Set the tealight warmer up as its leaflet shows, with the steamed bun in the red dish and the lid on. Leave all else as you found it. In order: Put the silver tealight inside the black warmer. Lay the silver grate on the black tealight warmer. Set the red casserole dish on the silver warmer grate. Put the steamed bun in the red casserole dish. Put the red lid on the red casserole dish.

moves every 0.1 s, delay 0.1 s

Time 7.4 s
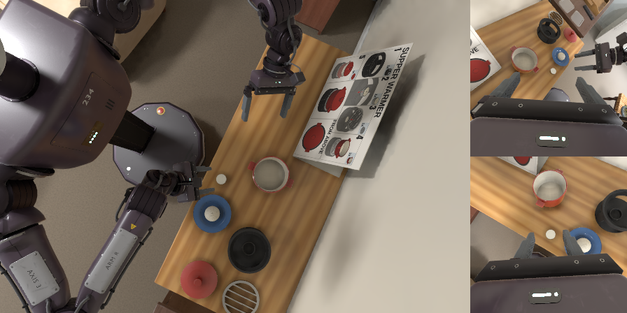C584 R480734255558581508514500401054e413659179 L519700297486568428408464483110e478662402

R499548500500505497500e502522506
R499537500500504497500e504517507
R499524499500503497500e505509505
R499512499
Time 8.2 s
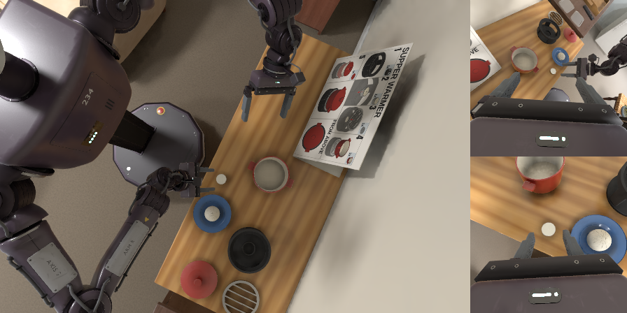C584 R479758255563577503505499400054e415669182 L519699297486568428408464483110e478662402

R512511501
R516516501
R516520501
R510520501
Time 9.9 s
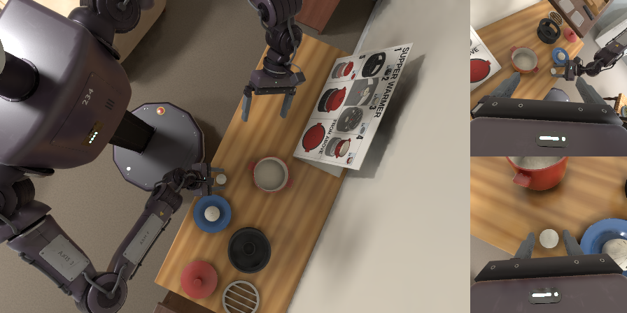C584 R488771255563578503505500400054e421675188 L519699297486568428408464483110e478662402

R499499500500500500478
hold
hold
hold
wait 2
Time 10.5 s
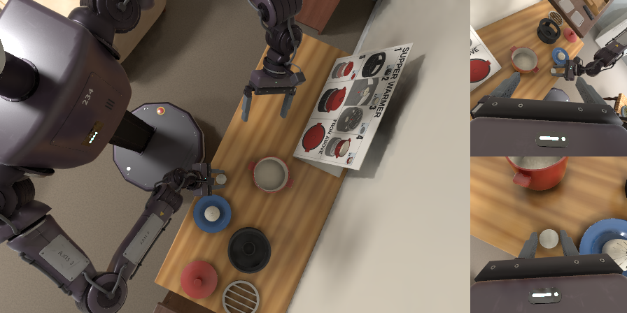C584 R488771255563578503505500400037e421675188 L519699297486568428408464483110e478662402

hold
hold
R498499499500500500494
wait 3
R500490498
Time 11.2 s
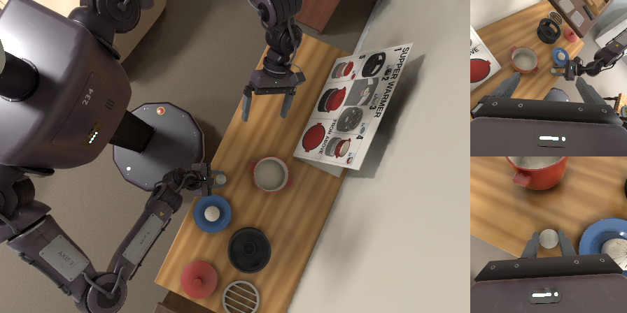C584 R488771255563578503505500400037e421675188 L519699297486568428408464483110e478662402

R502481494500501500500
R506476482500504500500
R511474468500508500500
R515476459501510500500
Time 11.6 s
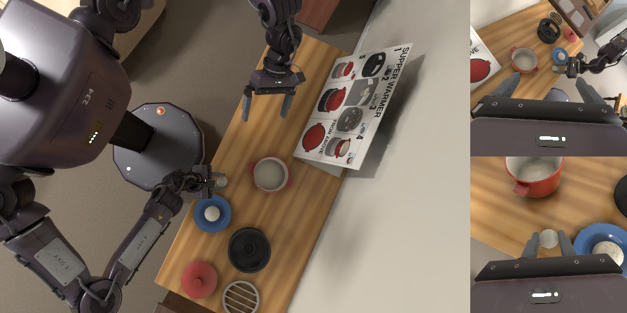C584 R489765251563578501502500400037e418672185 L519699297486568428408463483110e478662402

R517480455500510500500
R517483453500510500505e491487492
R517484452500511500504
R518486452500511500500
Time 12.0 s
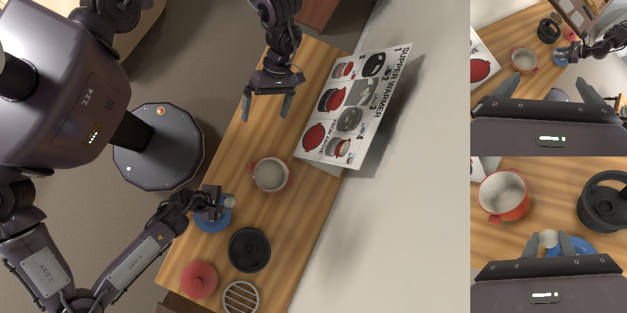C584 R497756232562578492487500401037e412666180 L519699297486568428408464483110e478662402

R518490452500511500500
R517493452499511500500
R516496455499510500500
R512498466500507499500
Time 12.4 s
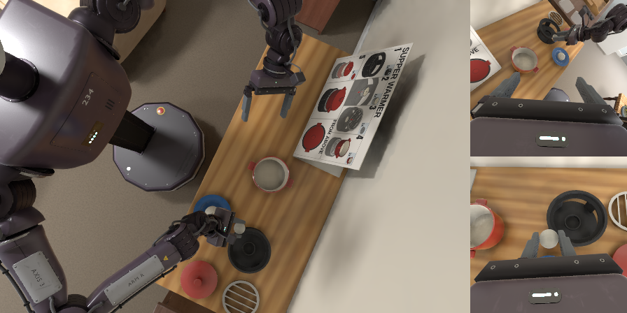C584 R505751211560578481470500405037e409664178 L519699297486568428408464483110e478662402

R507499478500504499500
R502499489500502500500
R500499497500501500500
hold
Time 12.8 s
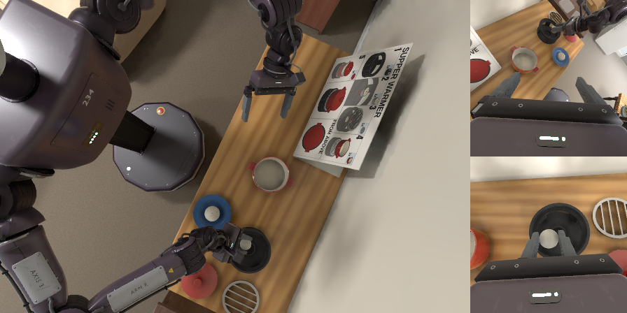C584 R509751200558578477463500407037e409663178 L519699297486568428408464483110e478661402

hold
hold
R498499500
R500500497
R503501490
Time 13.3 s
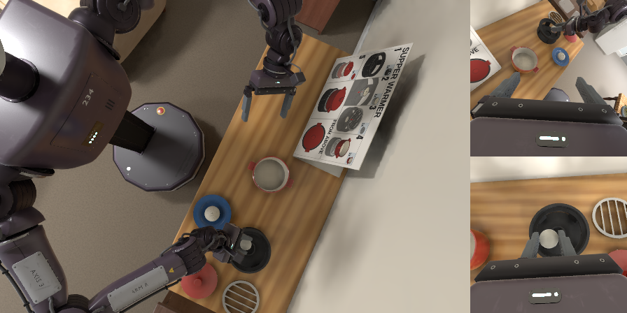C584 R510751200559578477463500407037e409663178 L519699297486568428408464483110e478661402

R505507485
R507517481
R506523485
R502524493
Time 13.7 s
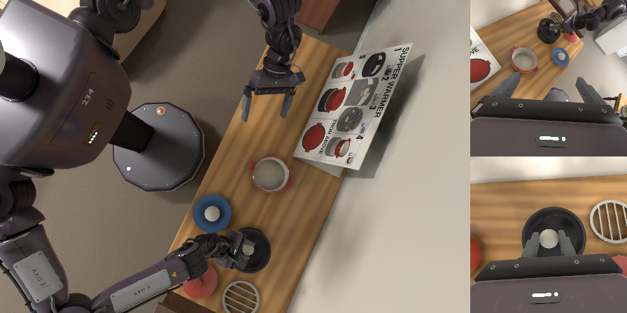C584 R512755194558578477463500407037e410665179 L519699297486568428408464483110e478662402

R499522499e509509507
R498516500
R498513500
R498512500
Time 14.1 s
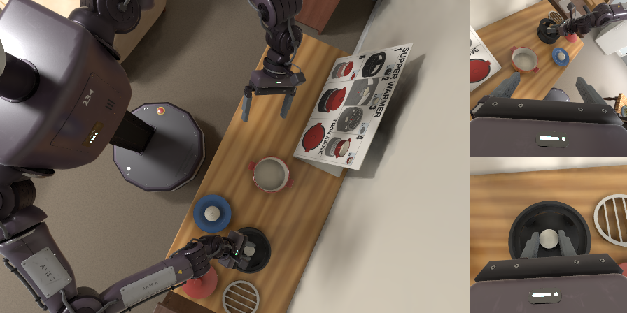C584 R513764192559578477463500407037e413668181 L519699297486568428408464483110e478661402

R499509500
R499506500
R499504500
hold
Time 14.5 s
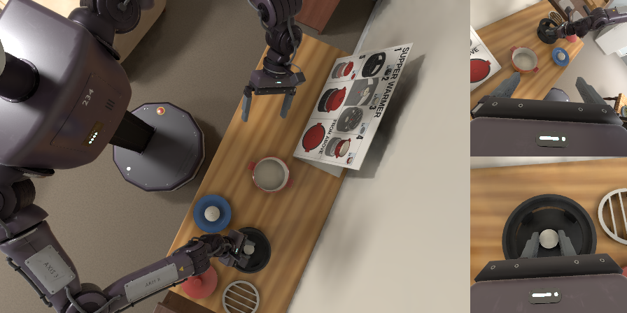C584 R513769192559578477463500407037e414671182 L519699297486568428408464483110e478661402

R498500500
hold
hold
R498500500500500500514
R498500500500500500509
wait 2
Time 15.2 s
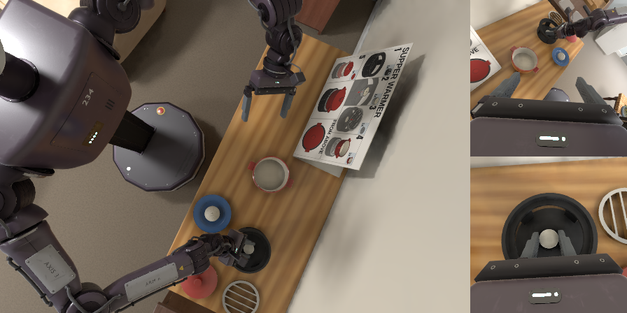C584 R513769192559577477463500407037e414671182 L519699297486568428408464483110e478661402

hold
hold
hold
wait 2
R498491500
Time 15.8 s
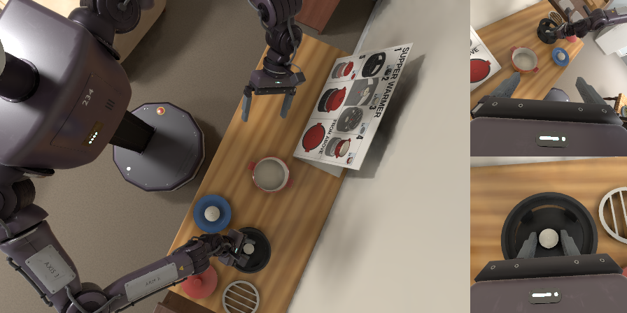C584 R513770192559578477463500407046e414671182 L519699297486568428408464483110e478661402

R495481501
R491469499
R487463494500500500492
R486468478
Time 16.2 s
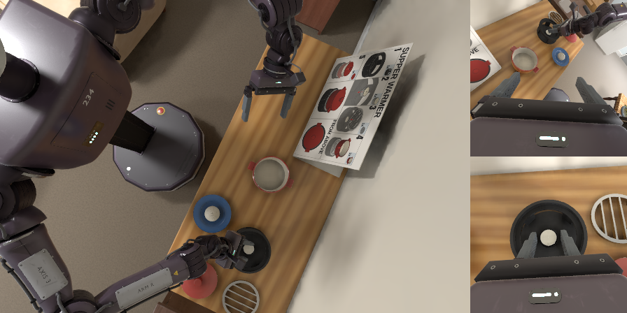C584 R511760192559577477463500407046e410667179 L519699297486568428408463483110e478661402

R485479463500501499500
R485489455499502499500
R486496453499502498500e483493494
R487504453
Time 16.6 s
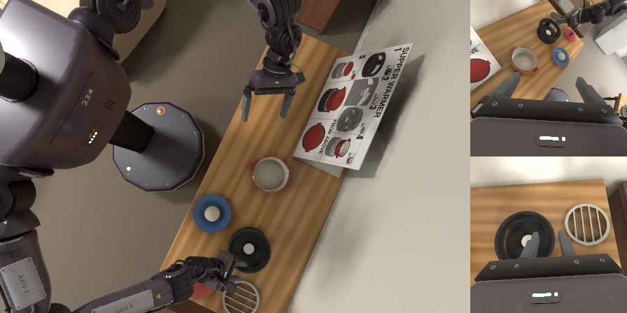C584 R505752176559577475461500408038e400661174 L518699297486568428408464483110e478661402

R487511455499501498500
R486518459
R488519464500501499500
R491517474500501499500
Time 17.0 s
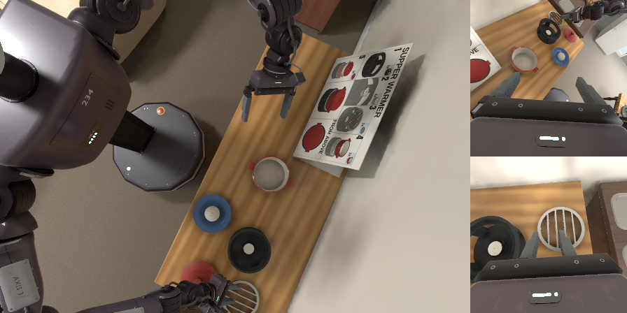C584 R499758156560575474460500408038e394662172 L518699296486568428408464483110e478661402

R495512484499501499500
R497505493
hold
hold
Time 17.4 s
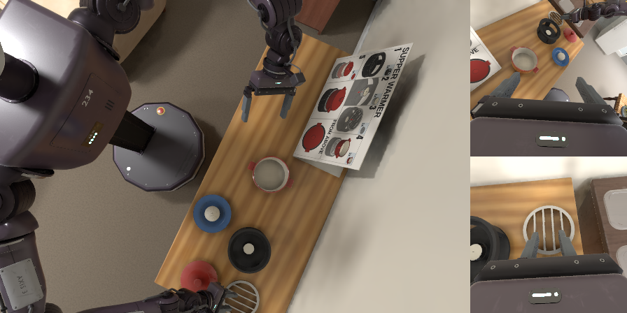C584 R498762150561574473459500409038e394664173 L519699296486568428408464483110e478661402

hold
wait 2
R499500501
hold
hold
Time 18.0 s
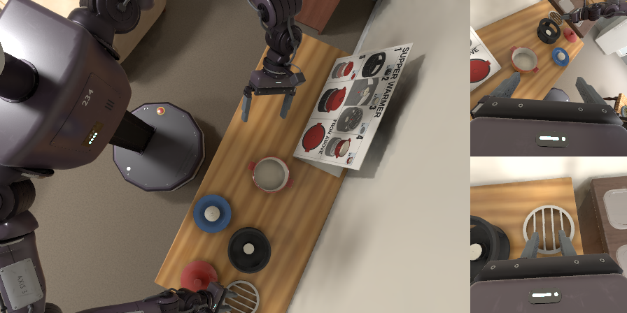C584 R497762150561574472459500409038e394664173 L519699296486568428408464483110e478661402

R499499501
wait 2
R505503498
R511507495
R515512494500501499500
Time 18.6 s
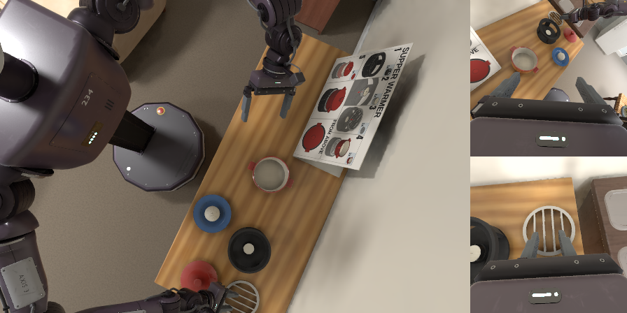C584 R499763150561574472459500409038e395665173 L518699297486568428408464483110e478661402

R516515494
R511517497
R504515498
R499511500
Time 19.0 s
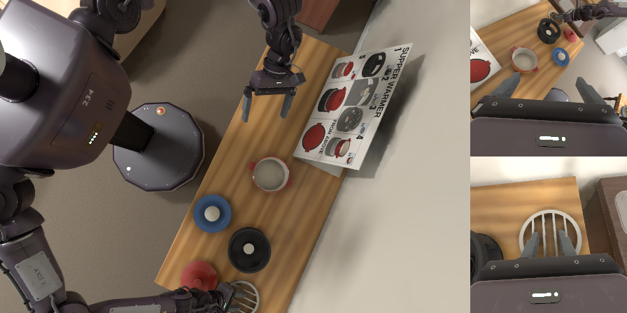C584 R505771147561574472458500409038e403671177 L519699296486568428408464483110e478661402

R499505500
R499502500
hold
hold
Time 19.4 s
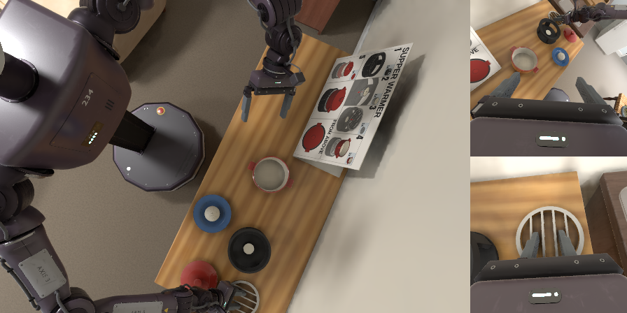C584 R505773147561574472458500409038e405673179 L518699296486568428408464483110e478661402

hold
R499499501500500500480
hold
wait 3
R499499500
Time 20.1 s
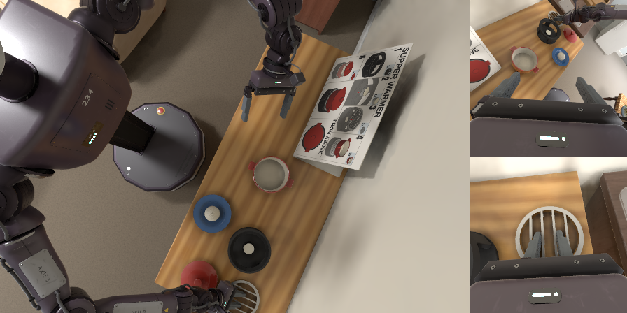C584 R505774147561574472458500409029e405673179 L519699296486568428408464483110e478661402

hold
hold
R499489500
R499477501
R499464506
